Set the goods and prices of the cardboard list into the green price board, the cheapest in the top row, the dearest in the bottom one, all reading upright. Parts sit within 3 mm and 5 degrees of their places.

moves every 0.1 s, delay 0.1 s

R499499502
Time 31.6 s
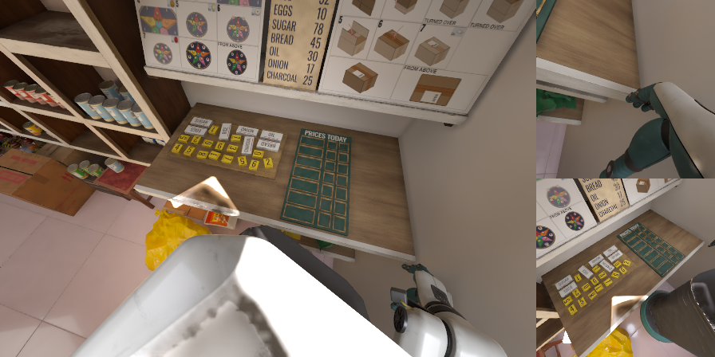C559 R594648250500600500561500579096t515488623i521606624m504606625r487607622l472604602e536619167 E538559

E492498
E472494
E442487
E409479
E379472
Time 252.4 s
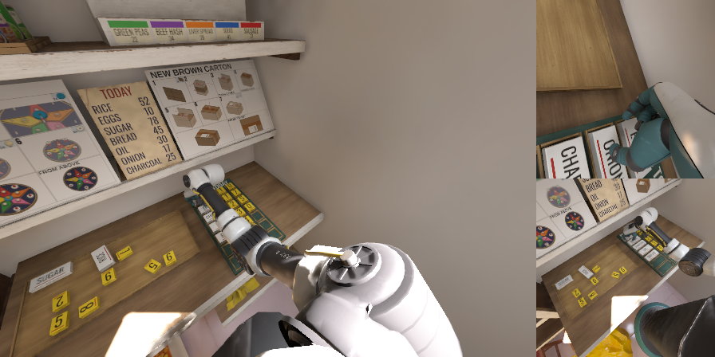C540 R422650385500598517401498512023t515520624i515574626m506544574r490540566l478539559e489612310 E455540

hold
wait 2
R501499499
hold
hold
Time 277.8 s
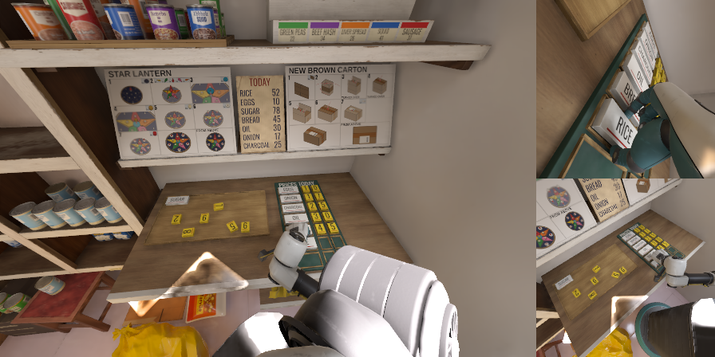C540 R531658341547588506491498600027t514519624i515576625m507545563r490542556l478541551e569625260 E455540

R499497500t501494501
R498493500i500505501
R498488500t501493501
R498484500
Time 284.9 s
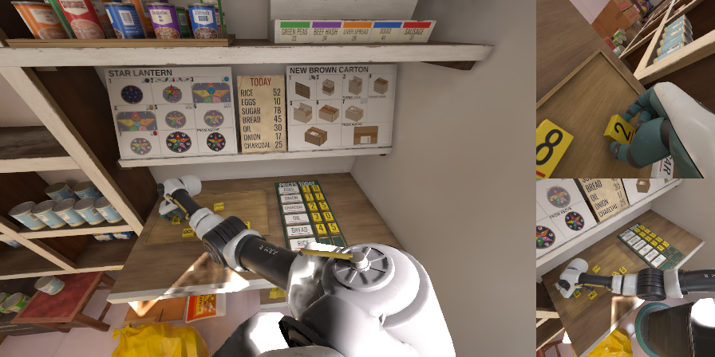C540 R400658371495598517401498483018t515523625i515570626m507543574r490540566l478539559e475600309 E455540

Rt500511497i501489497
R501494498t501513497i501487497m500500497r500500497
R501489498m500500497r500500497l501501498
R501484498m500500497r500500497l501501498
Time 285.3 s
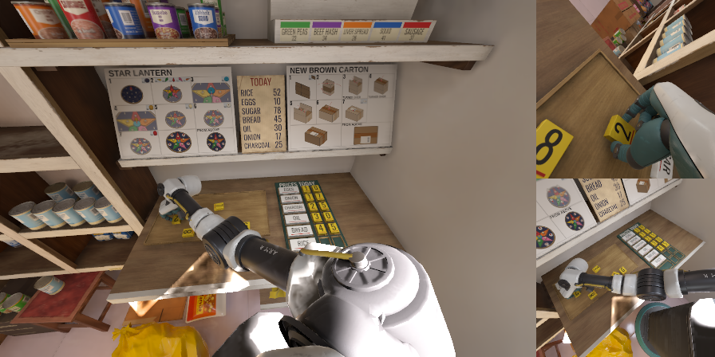C540 R400658371495598517401498483017t515524624i515568625m507544570r490540563l479539556e475600308 E455540

R501482499500501500500m500500497r500500497l500500498
R506482500500506500500m500500497r500500497l500500498
R512484501500512500500
R518489502500517500500m500500497r500501497l500501498
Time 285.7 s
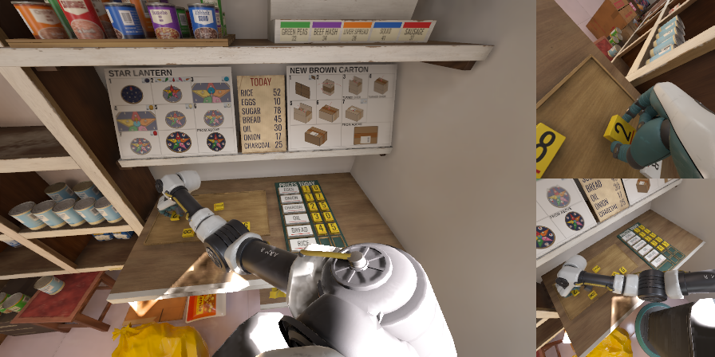C540 R401652371496598517401498487017t515524624i515568625m507544566r490540559l479540553e476602307 E455540

R521492503500520500500
R522495503501522500500
R522497503501522500500m500501499r499501499l500501499
R522498504500522500500
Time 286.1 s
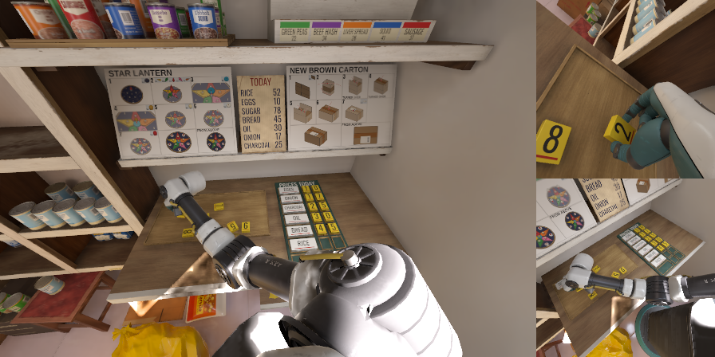C540 R409649373500598518401498514017t515524624i515568625m507544564r490541557l479541552e480611302 E455540

R522499504500522499500
R522499504500522499500r500502499
R522499503500521499500
R522498504500521500500
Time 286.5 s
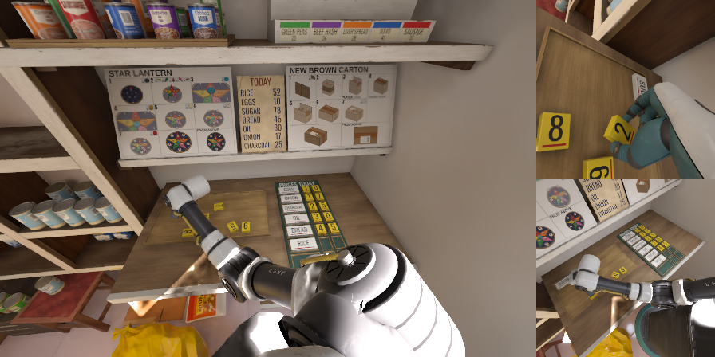C540 R418649375506598517409498542017t515524624i515568625m507545563r490543556l478542551e484617297 E455540

R522498504501522500500
R523499504501522500500
R522498504500522499500
R522499504500522499500
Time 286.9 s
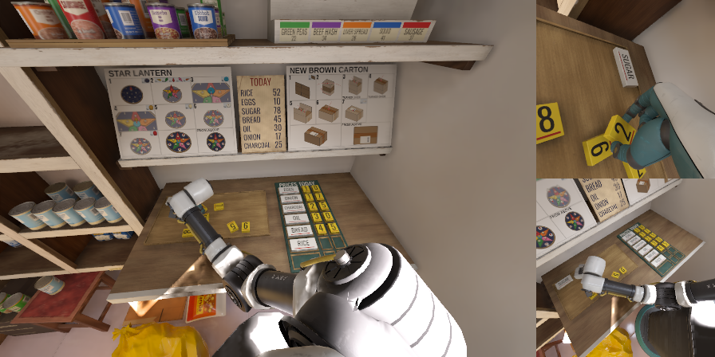C540 R426649377510598515425497566017t515524624i515568625m507545563r490543556l478542551e486620293 E455540

R522498505500522500500
R523498504500522500500
R523498504500522499500
R522498504501522499500
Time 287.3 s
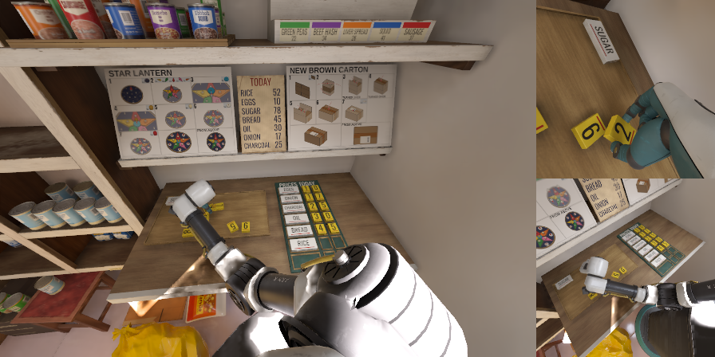C540 R435649379513599511447498585017t515524624i515568625m507545563r490543556l478542551e488622292 E455540

R522499504501522499500
R522498504500521500500
R523498504500522500500
R523498505500522500500
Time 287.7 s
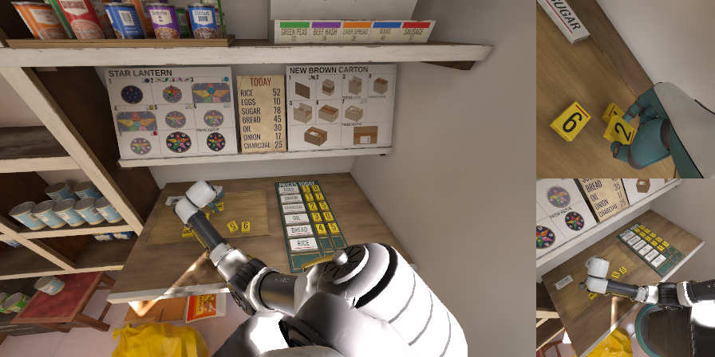C540 R444649381516598507473498596017t515524624i515568625m507545563r490543556l478542551e489622292 E455540

R522498505500522499500
R522498505500521499500
R522498504500521499500
R523498504500521500500
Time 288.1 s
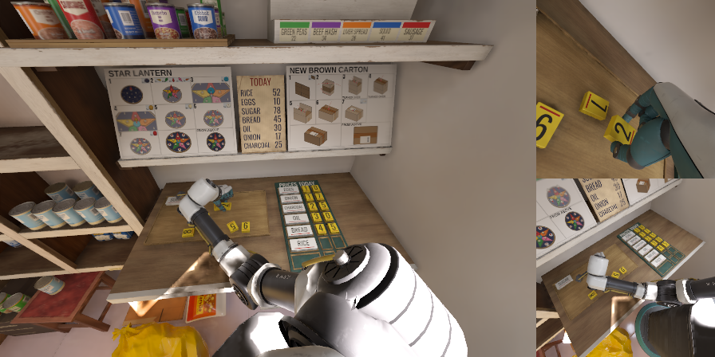C540 R452649383518598502502498600017t515524624i515568625m507545563r490543556l478542551e490622295 E455540

R523498504500522500500
R523498504500522500500
R523498504500522499500
R523498505500522499500
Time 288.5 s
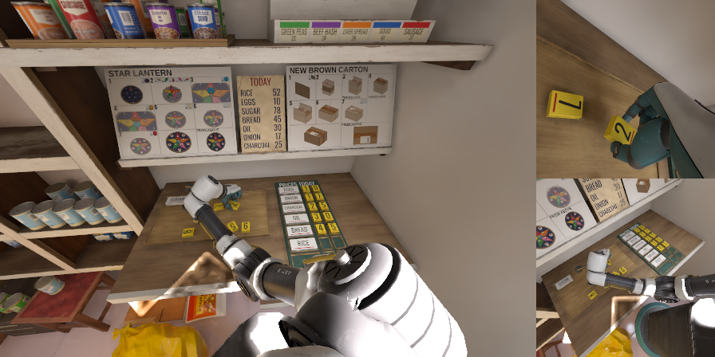C540 R461649385517598496530498595017t515524624i515568625m507545563r490543556l478542551e491621298 E455540

R522498504500522500500
R523498504500522500500
R523498504500521500500
R523498504500521499500
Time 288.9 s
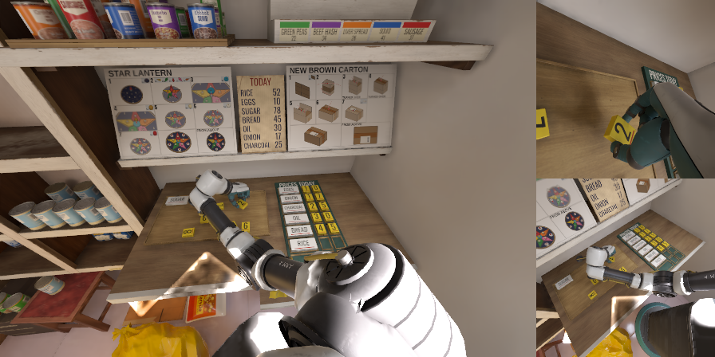C540 R470649386516598491557498582017t515524624i515568625m507545563r490543556l478542551e492618303 E455540

R523498505500521499500
R520497504500519500500
R516498503500515500500
R509498501500509500500
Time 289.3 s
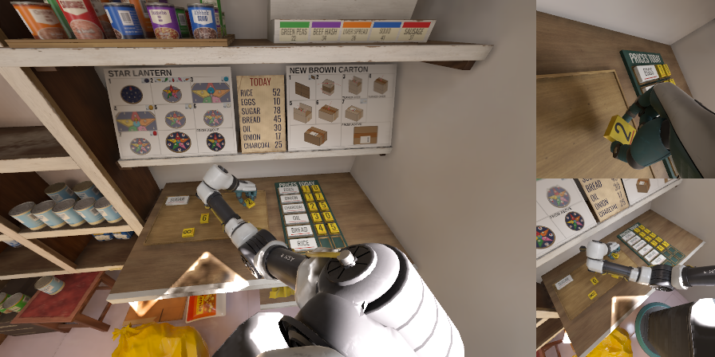C540 R478650388513598487576498565017t515524624i515568625m507545563r490543556l478542551e494615309 E455540

R504498499
hold
hold
hold
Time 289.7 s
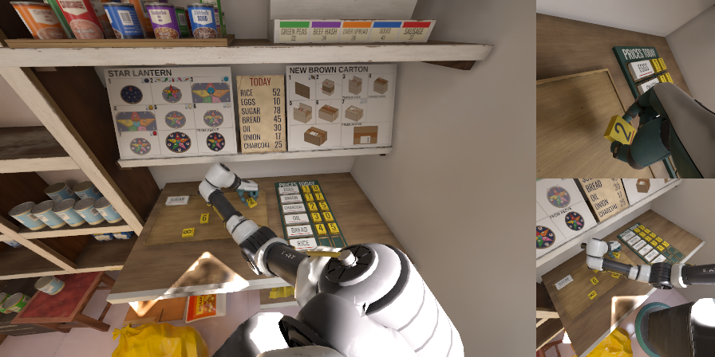C540 R480649389513598487580498561017t515524624i515568625m507545563r490543556l478542551e494614311 E455540

B499501497
B496502487
R500498498 B491504473
B486507458
B481510445
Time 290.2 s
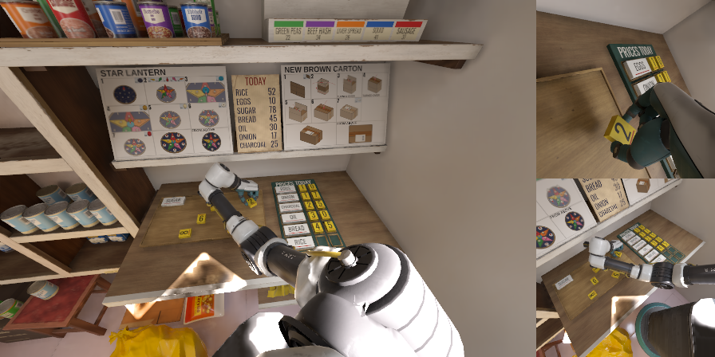C540 R480650388513598486579498561017t515524624i515568625m507545563r490543556l478542551e495614310 E455540

B478511435
B476513428
B475514424
B474514421
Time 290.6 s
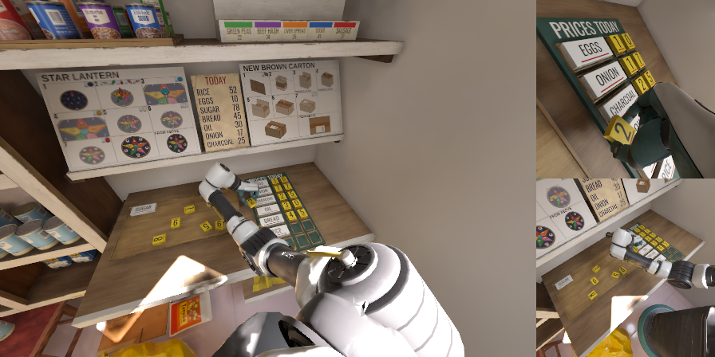C540 R480649388513598487579498561017t515524624i515568625m507545563r490543556l478542551e494614310 E455540

Rt500512498 B475513423
B477513428
B479512436
B482509447
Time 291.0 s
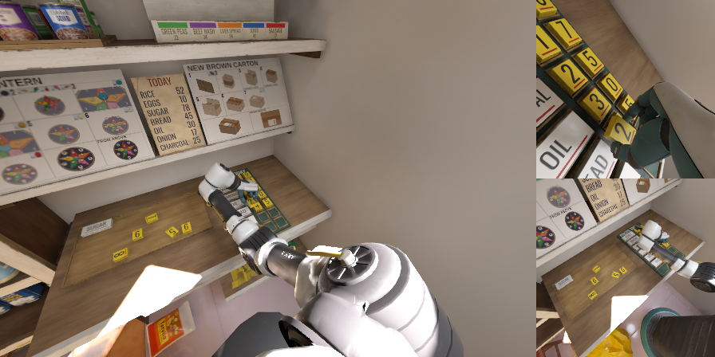C540 R479649389513598487579498561017t515524624i515568625m507545563r490543556l478542551e494614311 E455540

B486507459
B491504472
Rt501510498i502489498 B496502487
hold
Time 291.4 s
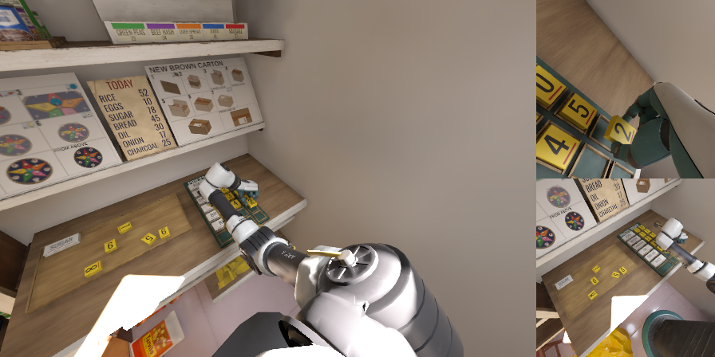C540 R479649389512598487579498561017t514524625i515568625m507545563r490543556l478542551e494614312 E455540

Ri502490498
Rt501509498i501491497
Rt501508499i501492498
Rr500500501
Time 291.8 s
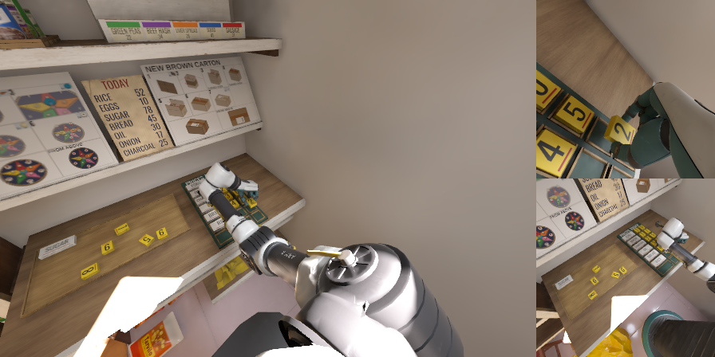C540 R480650388513598487579498561017t514524625i515568626m507545563r490543556l478542551e495614310 E455540

Rt501512497i501489497
Rt501513497i501488497
Rt501512497r500500499
hold
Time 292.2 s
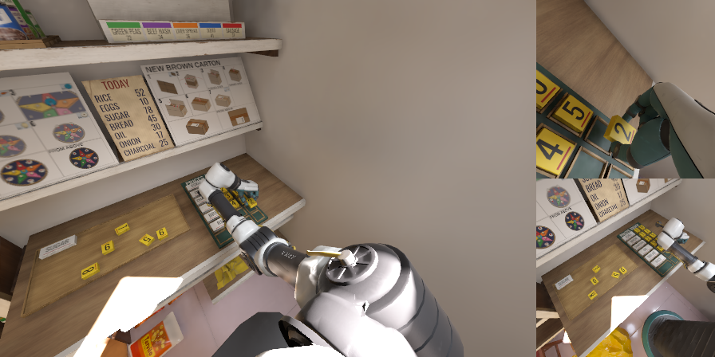C540 R480649389513598487579498561017t515524625i515568625m507545563r490543557l478542551e494614311 E455540

hold
R498503499
R496508500501499501500
R496512500
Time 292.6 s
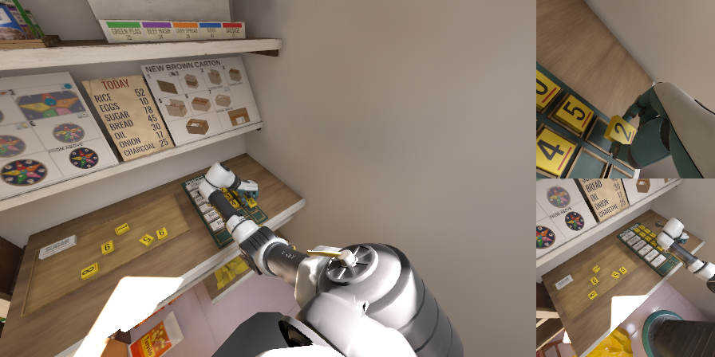C540 R480650389513598487579498561017t515524624i515568625m507545563r490543556l478542551e494614311 E455540

R498511499
R500510499
R500508499
R500507499
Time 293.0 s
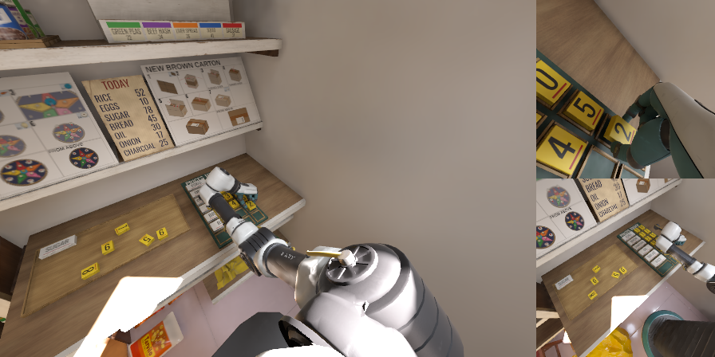C540 R478655389512598487579498561017t515524624i515568625m507545563r490543556l478542551e494614310 E455540

R500505498
hold
hold
Rt501509498i502491498
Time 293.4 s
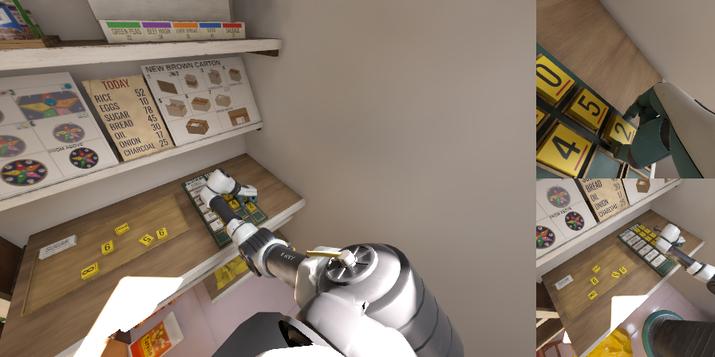C540 R478657389512599488579498561017t515524624i515568625m507545563r490543556l478542551e494615310 E455540

Rt500503500i500497500
Rt500499500i500501500
Rt500497500i500503500
Rt500496500i500504500
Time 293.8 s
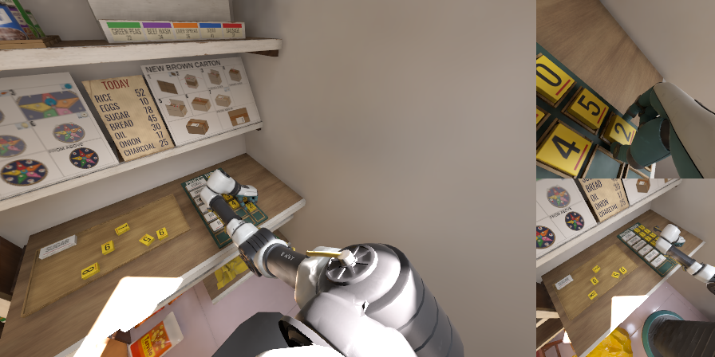C540 R478657389512599488579498561019t514523625i515569626m507545563r490543556l478542551e494615310 E455540

hold
Ri500502500
Rt500496500
hold
R500495499t500496500
R500490499t500495500
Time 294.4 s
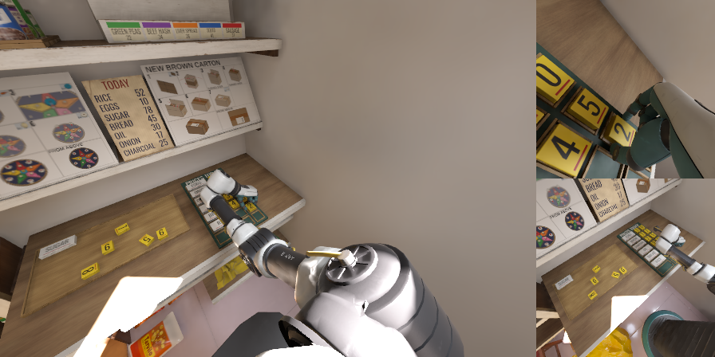C540 R478657389512598487579498561023t515521624i515573626m507545563r490543556l478542551e494615310 E455540

R500484499
R500481499501501500500t500499500m500500502r500499501l500499501
R502482503504502502500t500502500m500499506r500499502
R504486507507504505500m500498507r500498506l501498505
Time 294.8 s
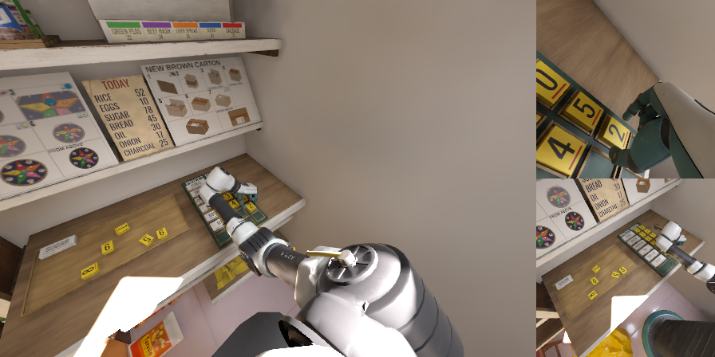C540 R478653389512599488579498561027t514517624i515573626m507545564r490543556l478541551e494614310 E455540

R506490511511506508500t500502500m499499507r500499504l501499504
R507494514513507509500m499500505
R508497515515507509500m500500502r500500502l500500503
R508499515515507509500m500501502
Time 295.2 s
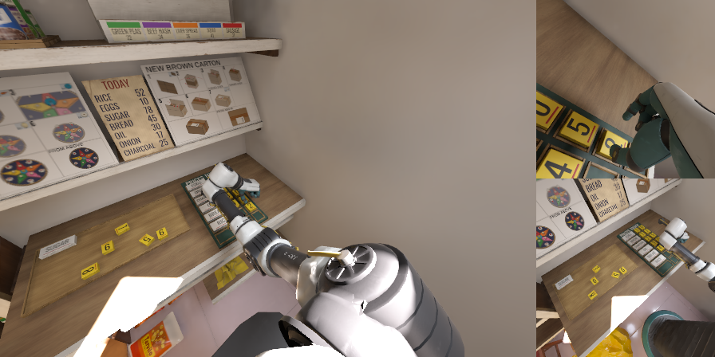C540 R480650394503600499583498555024t515519624i515573626m506543572r490541561l479540555e497616311 E455540

R506500512513506508500r500500502l500500503
R505499509510505506500r500500502
R503499504506503503500r500500502
Rr500500502
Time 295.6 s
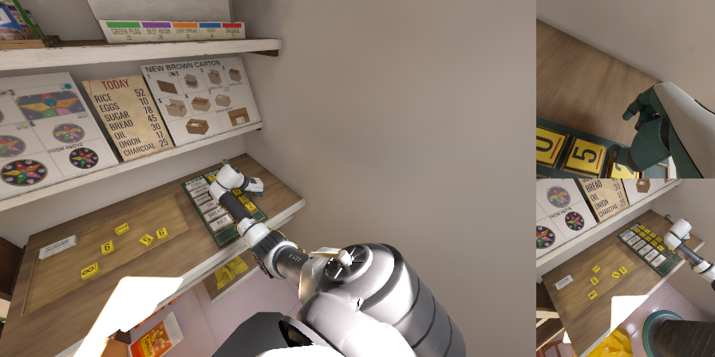C540 R482650400493598516588498548024t515519624i515574626m506544574r490541564l478539559e502618310 E455540

hold
Rr500499501
hold
B500500503
B499500511
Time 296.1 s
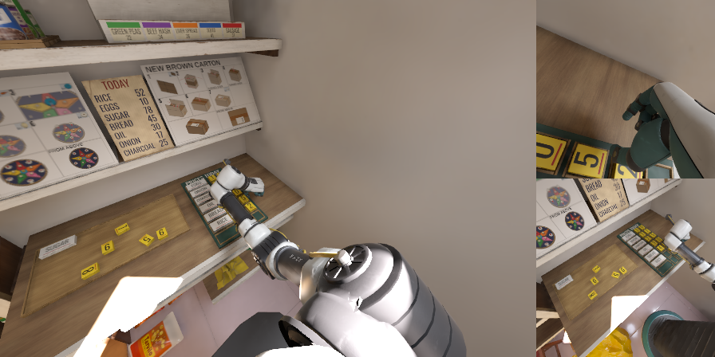C540 R482650400493598519588498547024t515519624i515574626m506544574r490540566l478540559e503619310 E455540

B498501523
B496502536
B495502548
R499498498 B494502558
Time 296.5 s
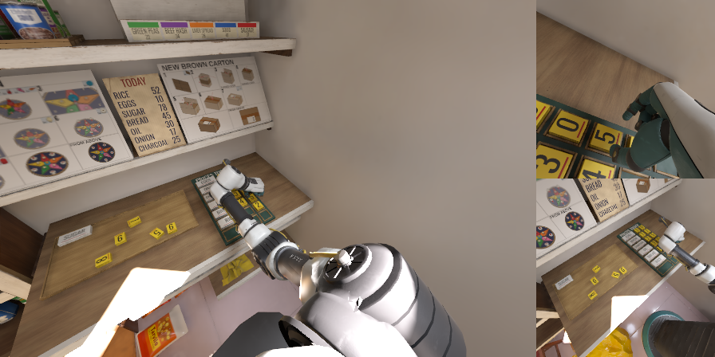C540 R482650400493598519588498547024t515519624i515574626m506544574r490540566l478540559e504619310 E455540

B494502567
B493503573
B493503579
B492503581
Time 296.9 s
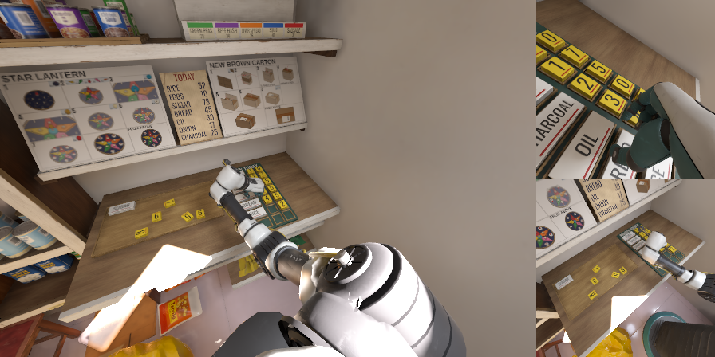C540 R482650400493598519588498547024t515519624i515574626m506544574r490540566l478540559e505619310 E455540

B492502581
B492502580
B493502576
B493503571
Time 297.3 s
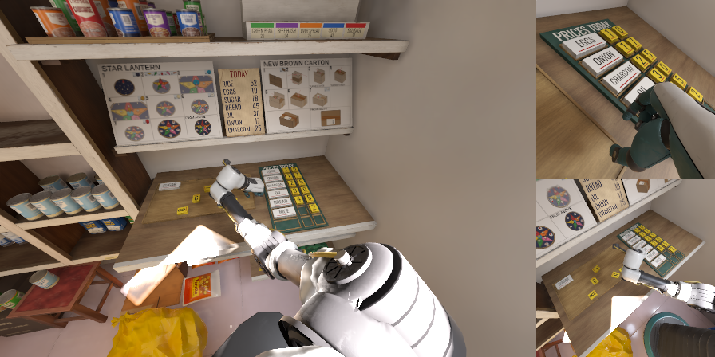C540 R482650400493598519588498547024t515519624i515574626m506544574r490540566l478540559e505619310 E455540

R500498499 B494503562
B495502554
B496501543
B497501531
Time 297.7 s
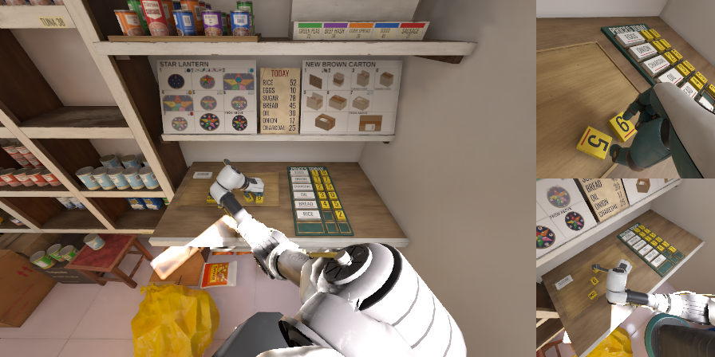C540 R482650401493598519588497547024t515519624i515574626m506544574r490540566l478540559e504619310 E455540

B498501518
hold
hold
hold
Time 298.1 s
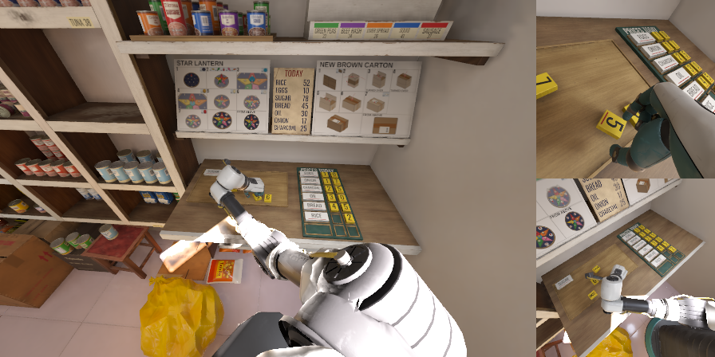C540 R482650401493598519588498547024t515519624i515574626m506544574r490540566l478540559e503618310 E455540

hold
R503501503504502502500t500499500i500501500
R507504507507504504500
R510507510509505504500i500501500
R509507510508504504500
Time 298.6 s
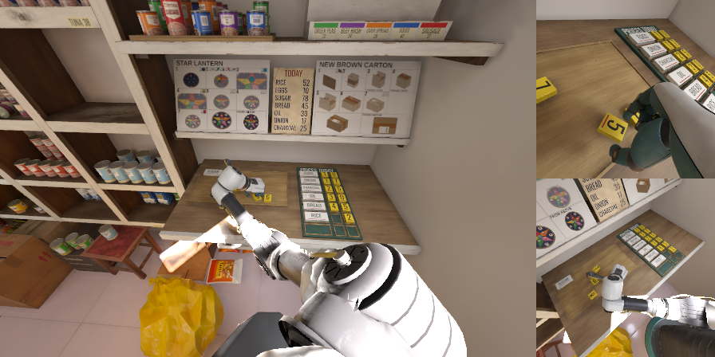C540 R483651402491597523589498545025t515519624i515575626m506544574r490540566l478540559e504619310 E455540

R505508506505503502500
R502509502
R500509499
R500508498501500500500
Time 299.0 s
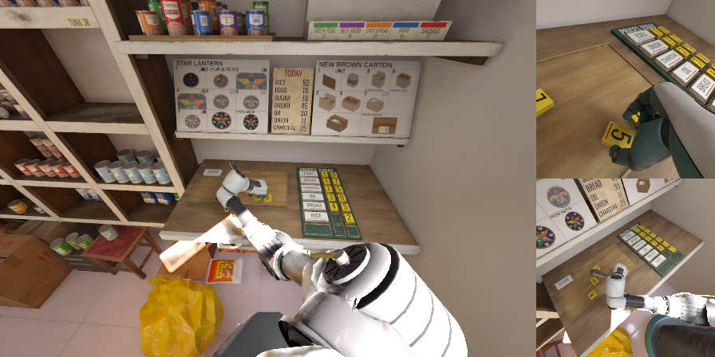C540 R485655405489595530591498541026t515519624i515575626m506544574r490540566l478540559e506620310 E455540

R500506498
R500505498
hold
hold
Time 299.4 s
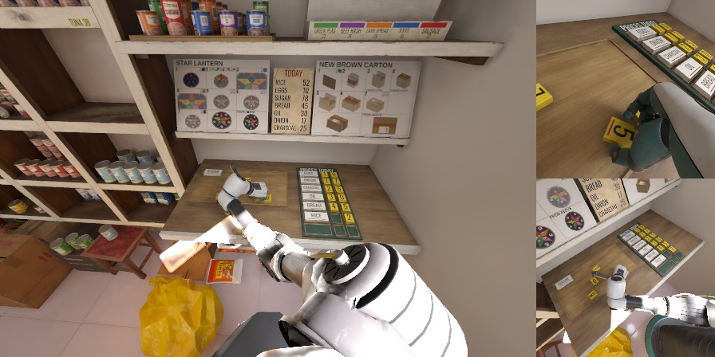C540 R486658405489594531591497541026t515519624i515575626m506544574r490540566l478540559e506620309 E455540

R500498499
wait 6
Rt500505500i500494500
hold
R500498499i500494500
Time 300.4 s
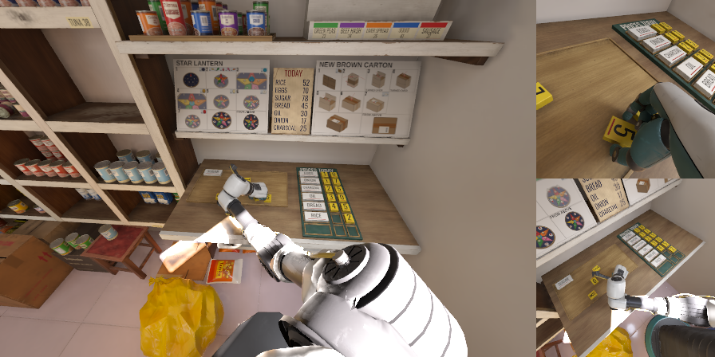C540 R486659405489594531591497541022t515521624i515572626m506544574r490540566l478540559e506620309 E455540

Rt500503501i500496500
Rt500501500i500497499
Rt501505499i501493498m500500499r500500499
Rt501510497i501489497m500500497r500500497l501500497
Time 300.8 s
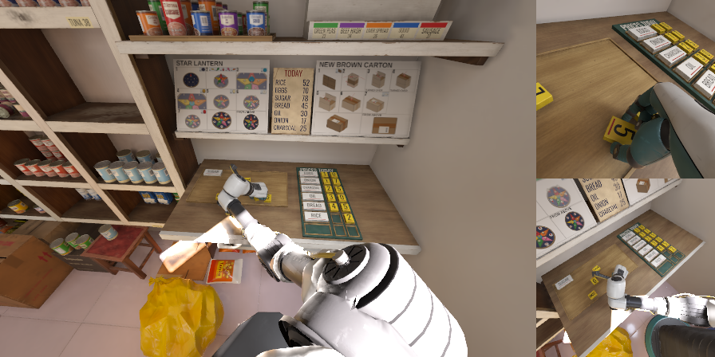C540 R486658406489594531591497541019t515523625i515569625m506544574r490540566l478540559e506620309 E455540

Rt501512497
R500495499i501489498m500500497r500500497
R500491498m500500497r500500497l500500498
R500486499m500500497r500500497l500500498
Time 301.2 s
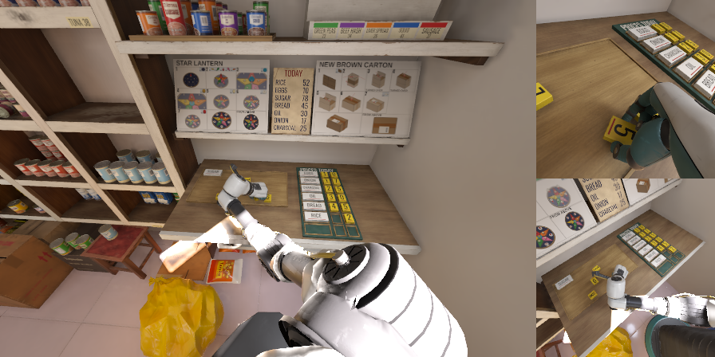C540 R486658406489595531591497541017t515524624i515568625m506544570r490540562l479540556e506620309 E455540

R500483498m500500497r500500497l500501498
R502481501500497500500
R505483504500491500500m500500497r500501497l500501498
R509486508500486500500
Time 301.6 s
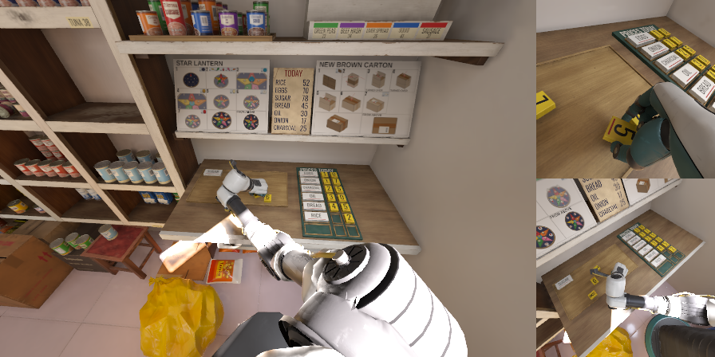C540 R486652406488594531590497543017t515524624i515568625m506544567r491540559l479541554e507620310 E455540

R512490510500481500500m500500497l500501498
R514493511500479501500m500501498r499501499
R515496511500478500500
R514497511500478500500
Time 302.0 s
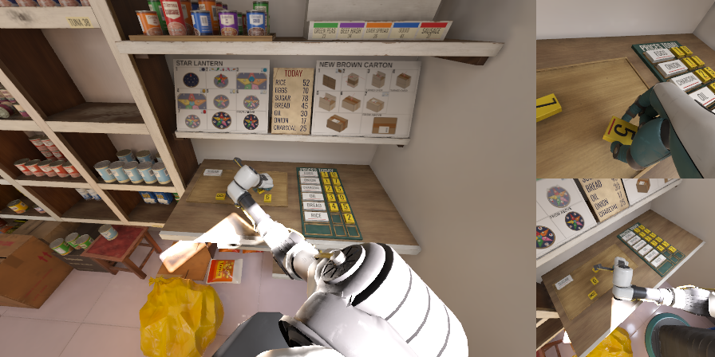C540 R490650410481595526577498564017t515524624i515568625m506545564r490541557l478542552e516621311 E455540

R514498510500478500500m500500499r500502499l500500499
R515498509500478500500
R516498508501478500500
R517498507501478501500
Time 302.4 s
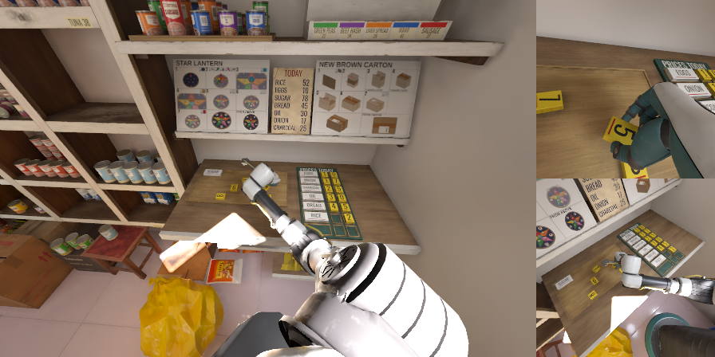C540 R495650414474595519555498583017t515524624i515568625m506545563r490543556l478542551e529621313 E455540

R517498506500479501500
R518497504500479500500
R518498503500478500500
R520498501500478500500
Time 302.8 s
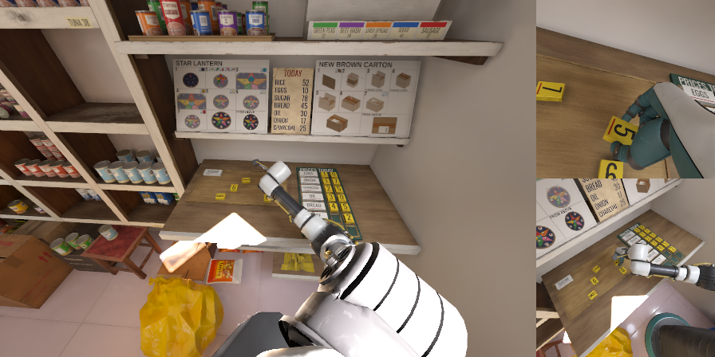C540 R502649416470595512530498595017t515524624i515568625m506545563r490543556l478542551e544617315 E455540

R520498500500478501500
R521497497500479500500
R522498496500478500500
R523498494500478500500
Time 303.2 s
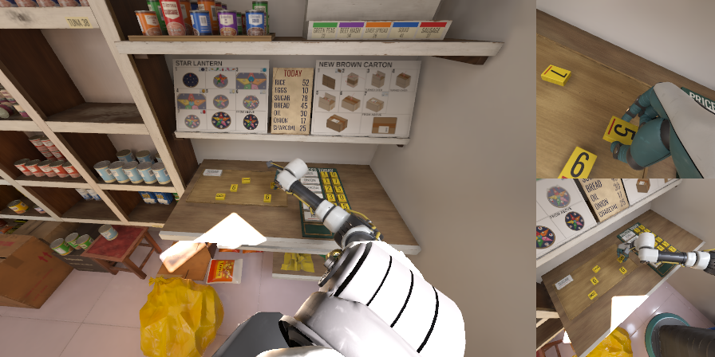C540 R509649416468595502501498600017t515524624i515568625m506545563r490543556l478542551e559609317 E455540

R525498492500478501500
R526498490500479501500
R526498488500478500500
R527498486499478500500
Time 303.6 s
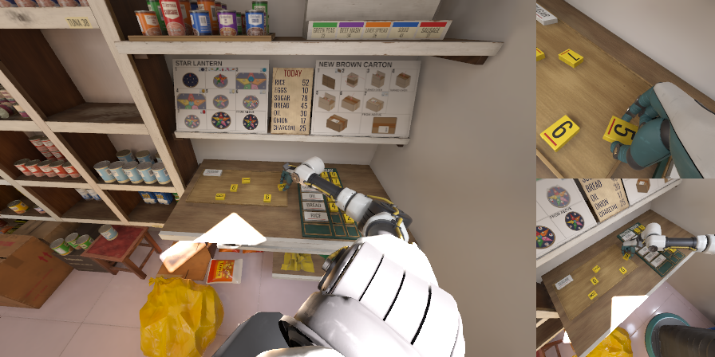C540 R519650413468594493472498596017t515524624i515568625m506545563r490543556l478542551e572596319 E455540

R527498484499478500500
R529498481499478500500
R529498479500478500500
R530498478500478500500t499510498
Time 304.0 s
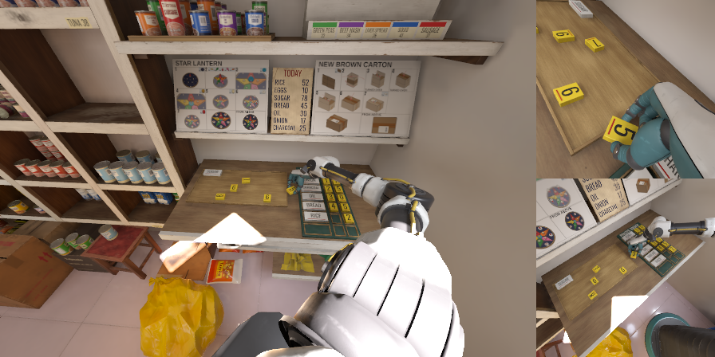C540 R530650407472595484446498584017t515524624i515568625m506545563r490543556l478542551e579582321 E455540

R531497476500478501500
R532497474499477501500
R532497473500478501500
R533498471500477500500
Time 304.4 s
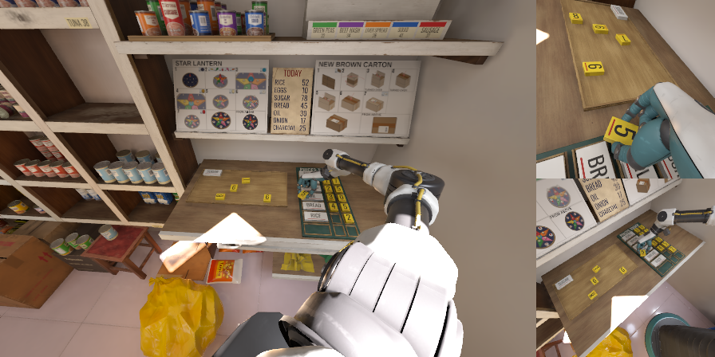C540 R542650399477595477425498566017t513524624i515568625m506545563r490543556l478542551e581573323 E455540

R534497470500477500500
R535497468499477500500t502511498
R535498467499478500500
R536498465499478499500
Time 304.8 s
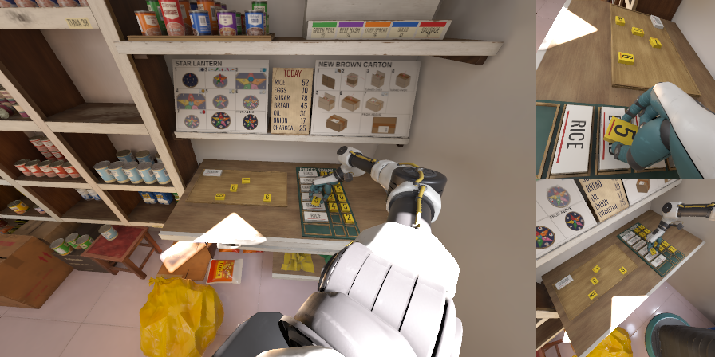C540 R556649388484595472409497541018t514524624i515568625m506545563r490543556l478542551e581571323 E455540

R535498465499478500500
R533497467499479500500
R528498471499482500500
R519497478500487499500
